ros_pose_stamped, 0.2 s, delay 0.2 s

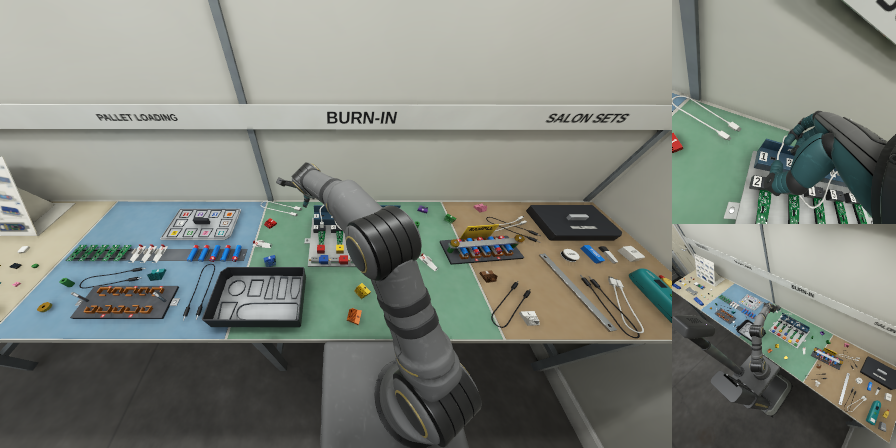R 598 252 172, 7 26 -96, 93 -37 -4, 16, tips 14 20 91, 14 59 91, 5 37 62. Base. Head 0 48. Camera 19 160 698, 67 0 -74, 0 -100 0
pose: {position: {x: 0.5978, y: 0.2519, z: 0.1720}, orientation: {x: -0.822, y: -0.553, z: -0.101, w: 0.090}}
gripper: {position: 0.0157}
thumb: {thumb_x: 0.0138, thumb_y: 0.0197, thumb_z: 0.0906}
index: {index_x: 0.0141, index_y: 0.0592, index_z: 0.0914}
middle: {middle_x: 0.0054, middle_y: 0.0368, middle_z: 0.0624}
base: {forward: 0.0000, left: 0.0000, turn_left: 0.000}
head: {pan: 0.000, tilt: 0.839}

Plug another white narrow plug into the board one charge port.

pose: {position: {x: 0.5960, y: 0.2806, z: 0.1724}, orientation: {x: -0.864, y: -0.440, z: -0.215, w: 0.114}}
gripper: {position: 0.0155}
thumb: {thumb_x: 0.0140, thumb_y: 0.0194, thumb_z: 0.0908}
index: {index_x: 0.0142, index_y: 0.0591, index_z: 0.0913}
middle: {middle_x: 0.0055, middle_y: 0.0368, middle_z: 0.0623}
base: {forward: -0.0001, left: 0.0000, turn_left: 0.000}
